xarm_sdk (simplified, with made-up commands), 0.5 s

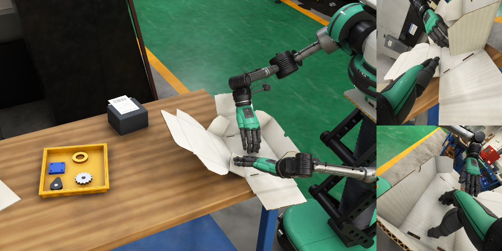R 509 -57 867, 1 0 -100, 4 100 0, 81, tips 15 0 125, 21 98 125, 4 94 125, -12 99 122, -28 99 105. L 588 155 864, 32 -15 -93, -22 95 -23, 29, tips 56 -104 74, 27 -144 97, 5 -152 104, -18 -145 97, -40 -121 88. Base. Camera 1253 1246 1973, -29 -76 -57, -94 34 2
right.set_servo_cartesian([509.0, -57.0, 866.7, 179.7, 0.7, 177.7])
right.set_gripper_position(720)
right.move_thumb(15.2, -0.5, 125.0)
right.move_index(21.2, 97.6, 125.4)
right.move_middle(4.0, 94.1, 124.7)
right.move_ring(-12.1, 99.3, 121.6)
right.move_little(-28.1, 98.9, 104.9)
left.set_servo_cartesian([587.7, 155.5, 863.8, -166.4, 16.0, -163.2])
left.set_gripper_position(259)
left.move_thumb(55.7, -103.6, 74.4)
left.move_index(27.1, -143.7, 96.9)
left.move_middle(4.6, -151.9, 104.2)
left.move_ring(-17.6, -145.0, 97.5)
left.move_little(-39.6, -120.5, 88.3)
base.move(0.0, 0.0, 0.0)

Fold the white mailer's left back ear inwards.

right.set_servo_cartesian([508.2, -60.0, 854.2, 179.7, -0.1, 177.8])
right.set_gripper_position(770)
right.move_thumb(15.4, -3.2, 125.0)
right.move_index(21.3, 96.9, 125.3)
right.move_middle(4.1, 98.3, 125.6)
right.move_ring(-12.1, 99.1, 121.6)
right.move_little(-28.0, 99.4, 105.8)
left.set_servo_cartesian([583.4, 167.5, 851.7, -164.2, 15.0, -162.8])
left.set_gripper_position(276)
left.move_index(27.1, -143.6, 97.0)
left.move_middle(4.3, -154.3, 97.3)
left.move_ring(-17.7, -145.1, 97.4)
left.move_little(-40.2, -122.9, 85.1)
